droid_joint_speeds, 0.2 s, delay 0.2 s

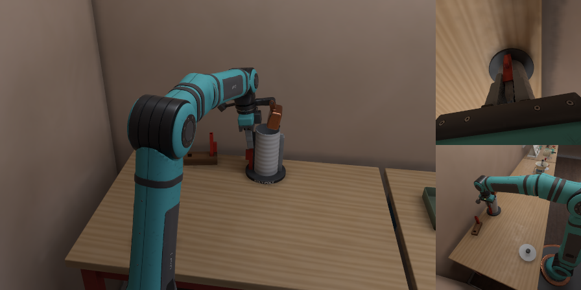R joints 2 11 95 -8 72 81, 767 -52 117, 2 -14 -99, 99 16 0, 18. Camera -493 -373 883, 81 28 -51, 32 -95 -1

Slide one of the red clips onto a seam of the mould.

[0.00, 0.00, 0.00, 0.00, -0.01, 0.01, 0.69]
